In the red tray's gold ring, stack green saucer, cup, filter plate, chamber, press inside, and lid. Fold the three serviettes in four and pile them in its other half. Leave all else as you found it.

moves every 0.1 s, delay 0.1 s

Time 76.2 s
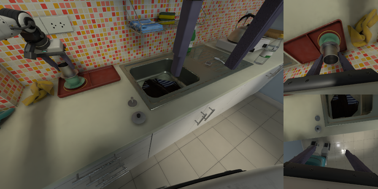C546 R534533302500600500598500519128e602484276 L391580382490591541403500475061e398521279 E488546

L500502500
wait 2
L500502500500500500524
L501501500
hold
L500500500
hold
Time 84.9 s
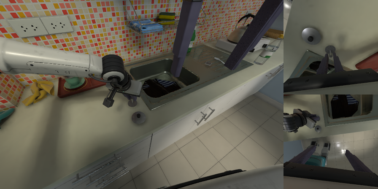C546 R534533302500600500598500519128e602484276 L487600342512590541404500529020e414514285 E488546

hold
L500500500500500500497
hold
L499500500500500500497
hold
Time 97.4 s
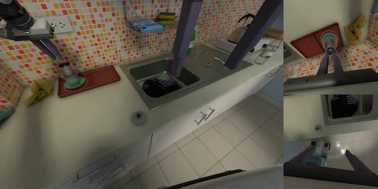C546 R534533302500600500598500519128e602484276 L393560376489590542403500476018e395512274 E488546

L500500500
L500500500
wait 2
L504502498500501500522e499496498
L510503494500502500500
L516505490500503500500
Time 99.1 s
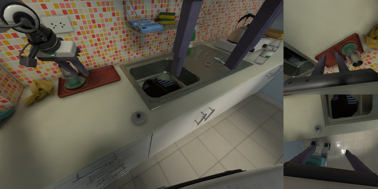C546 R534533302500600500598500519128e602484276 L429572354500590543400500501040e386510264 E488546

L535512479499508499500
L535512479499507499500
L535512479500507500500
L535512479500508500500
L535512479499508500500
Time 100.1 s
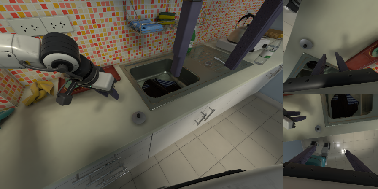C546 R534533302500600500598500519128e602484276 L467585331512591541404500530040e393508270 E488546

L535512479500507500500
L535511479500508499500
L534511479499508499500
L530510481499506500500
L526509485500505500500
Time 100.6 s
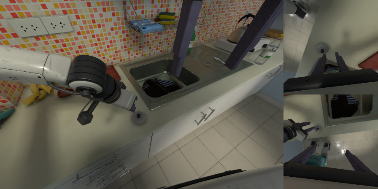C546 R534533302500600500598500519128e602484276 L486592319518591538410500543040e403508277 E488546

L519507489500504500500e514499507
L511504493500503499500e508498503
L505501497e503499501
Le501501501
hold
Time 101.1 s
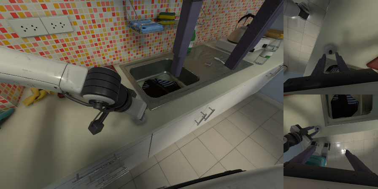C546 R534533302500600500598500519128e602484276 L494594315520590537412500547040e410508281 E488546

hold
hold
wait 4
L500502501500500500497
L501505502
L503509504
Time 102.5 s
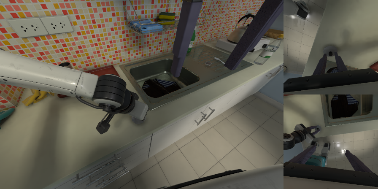C546 R534533302500600500598500519128e602484276 L496601318520591537412501547034e412512284 E488546

L501505502
L501502501500500500497
L501501501500500500497
hold
hold
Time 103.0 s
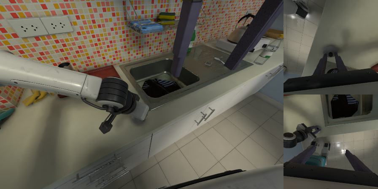C546 R534533302500600500598500519128e602484276 L496603319521591537412501547031e413514285 E488546

hold
hold
L500500500500500500497
L500500500500500500496
L500500500500500500497
hold
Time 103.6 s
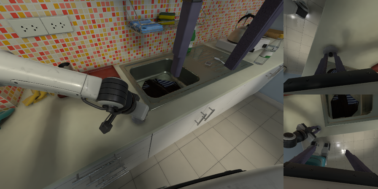C546 R534533302500600500598500519128e602484276 L496603319521591537412501547025e413514285 E488546

L500500500500500500497
hold
L500500500500500500497
hold
L500500500500500500497
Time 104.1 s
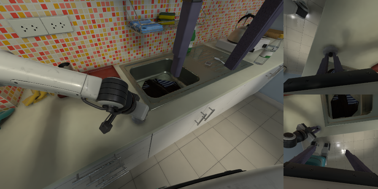C546 R534533302500600500598500519128e602484276 L496603319521591537412501547018e413514285 E488546

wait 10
L499498500500500500497
L498494500
L496490501
L495486501500500500497
L492483502500499500497
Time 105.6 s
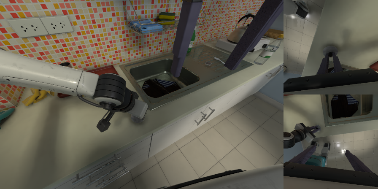C546 R534533302500600500598500519128e602484276 L495600319521591537412501547017e412513284 E488546

L488482505500498500497
L482482510500497500500
L476484513500495501500
L470485517500493501497
L466486520500491500500
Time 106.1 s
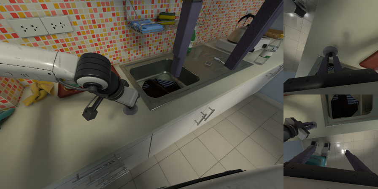C546 R534533302500600500598500519128e602484276 L485591324518591538409500542017e405509279 E488546

L464486521500490500500e483495486
L464486522500490500500e485495486
L464486522500491500500
L464486521500491501500
L464486521500490501500
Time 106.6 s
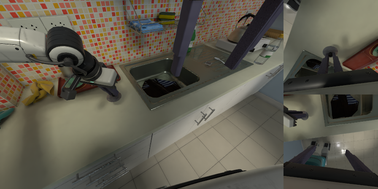C546 R534533302500600500598500519128e602484276 L465582336511591541403501525017e395507271 E488546

L464487522500490500500
L464487522501491500500
L464486521501491500500
L464486521500490501500
L464486521500490501500e499496497
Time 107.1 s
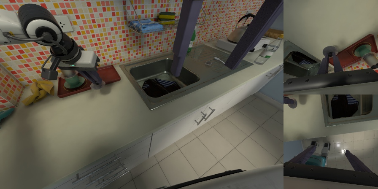C546 R534533302500600500598500519128e602484276 L445575348504591542400501507017e390508267 E488546

L464486521500491500500e500496498
L464486521500491500500
L464486521500491501500
L465486522501491501500
L465487521501491500500
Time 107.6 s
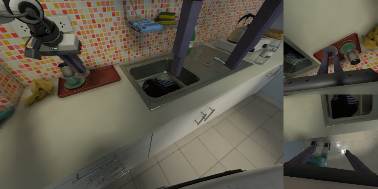C546 R534533302500600500598500519128e602484276 L425567360496591542401500489017e390507267 E488546

L465488520501491500500
L467491520500493501500
L469493520500495501500
L471496520
L474498519
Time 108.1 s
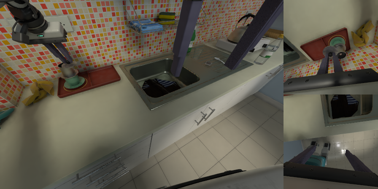C546 R534533302500600500598500519128e601484276 L407562371490591541403500476017e394508271 E488546

L477501517501499500500
L479502516
L482503514
L486505511
L489505509
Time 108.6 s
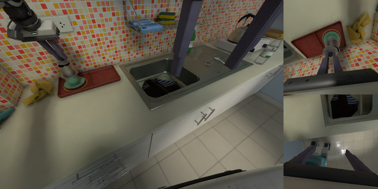C546 R534533302500600500598500519128e602484276 L395563380490591541403501476017e400513277 E488546

L491504507
L493503505
L496502503
hold
hold
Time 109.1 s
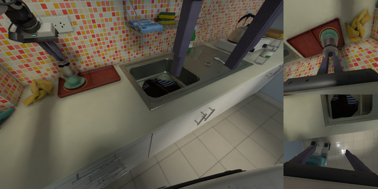C546 R534533302500600500598500519128e602484276 L392565383490591541403501476017e404516281 E488546

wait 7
L500501500
L499503500
L499504500
L500504500
L500504500
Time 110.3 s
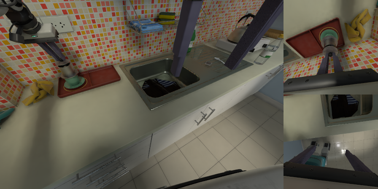C546 R534533302500600500598500519128e602484276 L391566383490591541403500475017e403517281 E488546

L500504500
L500504500
L500504500
L500504500
L501504500
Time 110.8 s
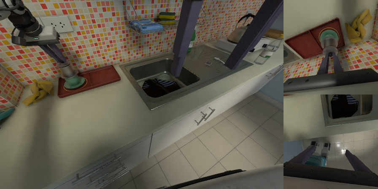C546 R534533302500600500598500519128e602484276 L391568383490591541403500475017e402517280 E488546

hold
L500502500
hold
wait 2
L499501500500500500518
hold
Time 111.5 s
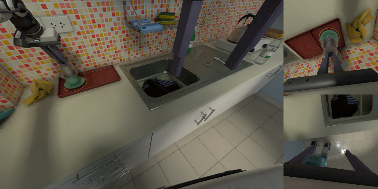C546 R534533302500600500598500519128e601484276 L391569383490590542403501476017e402518280 E488546

hold
hold
hold
L500499500
hold
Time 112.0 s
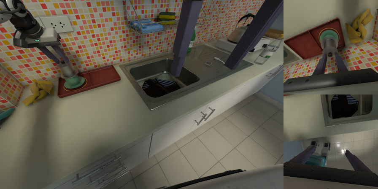C546 R534533302500600500598500519128e602484276 L391569383490590541403501475035e402518280 E488546

hold
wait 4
L501498499
L501497498
L500494497
L500492497
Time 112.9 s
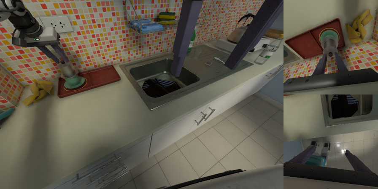C546 R534533302500600500598500519128e602484276 L392568382490590541403500475035e401517280 E488546

L502488495
L503484493
L502483493
L501485493
L501489495
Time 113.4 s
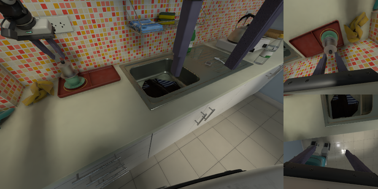C546 R534533302500600500598500519128e602484276 L392560379490590542403500475035e399513277 E488546

L501493496
L501496498
hold
hold
hold
L503500496499500500515
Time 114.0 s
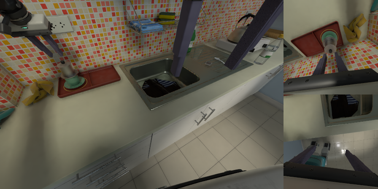C546 R534533302500600500598500519128e602484276 L393558377490590542403501476035e398511276 E488546

L507500491498500500500
L511499483497501500500
L516498477496501499500e489489487
L521497471495501498500e489488485
L524497467494501498500e489490484
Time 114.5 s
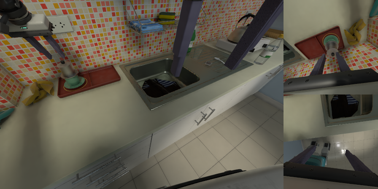C546 R534533302500600500598500519128e602484276 L398557370491592538403500476050e395509272 E488546

L525498465493501498500e491491486
L525498465493501498500
L525498465493502498500
L525497465493502498500
L526497465493501498500
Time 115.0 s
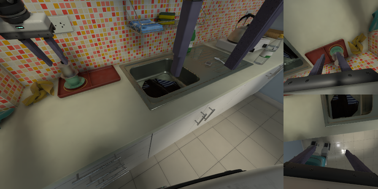C546 R534533302500600500598500519128e602484276 L411556352494596527402500479050e389504264 E488546

L525497466493501499500
L523498470494501499500
L519498475495501498500
L513498481496501498500e500495496
L508499488497500499500
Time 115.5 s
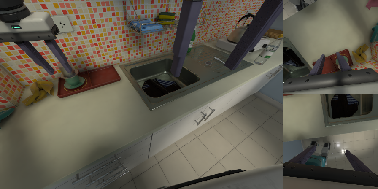C546 R534533302500600500598500519128e601484276 L424555334497598517402500480050e387501260 E488546

L504500495498500500500
L502500499
hold
hold
B500500501
B500500510
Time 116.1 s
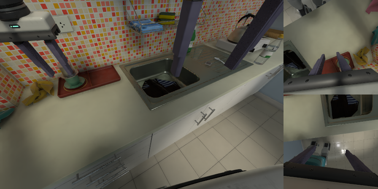C546 R534533302500600500598500519128e602484276 L426554331497599514402500481050e388500259 E488546

B500500526
R499500500 L498500499 B500500543
R498500500 B500500555
B500500560
B500500558
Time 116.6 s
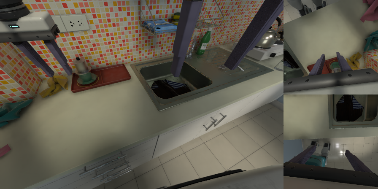C546 R534533302500600500598500519128e601484276 L426554331497599514402500481050e388500259 E488546

L500500500 B500500549
B500500534
L501500500 B500500516
R502500500 L502500501
hold
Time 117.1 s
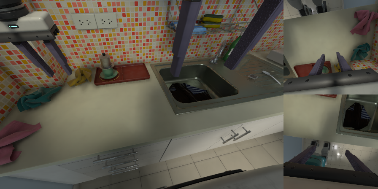C546 R534533302500600500598500519128e602484276 L426554331498599514402500481050e388500259 E488546

hold
hold
E501500
E515501
E542505
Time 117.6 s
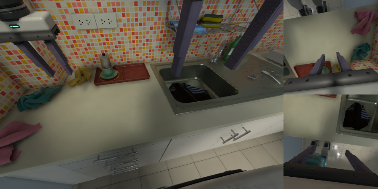C546 R534533302500600500598500519128e602484276 L426554331497599514402500481050e388500259 E488546

E571508
E588510
E583509
E558507
hold
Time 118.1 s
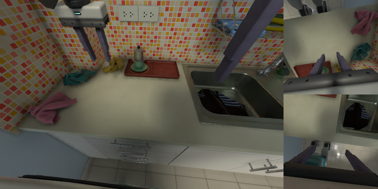C548 R556532287500600500599500485128e610484239 L463553350502599514401500515050e403499295 E508548

hold
hold
hold
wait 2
L499501500500498500510
L497503500501495501500
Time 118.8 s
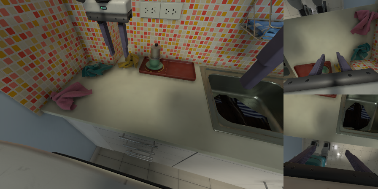C549 R561532280500600500597500475128e610483227 L476553353504599514403500525050e410499305 E514549

L494506501501492501500
L491507501502489501500
L489509501502486502500
L488511501502483503500
L488511501503483503500
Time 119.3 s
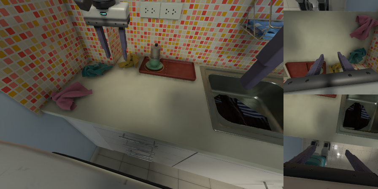C549 R561532280500600500597500475128e610483227 L472557354499599517400497508060e409499304 E514549

L487511500503483503500
L487511500503483502500
L487511501503483502500e500498499
L487511501502483503500e502497499
L488511500502483503500
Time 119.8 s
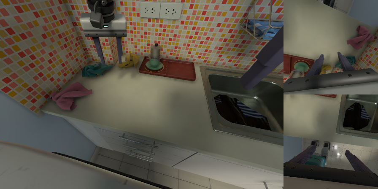C549 R561532280500600500597500475128e610483227 L465563354488597520404493474060e408499304 E514549

L488511500503483503500
L487511500503483502500
L487511500502482502500
L487511499502482503500
L488511499503483503500
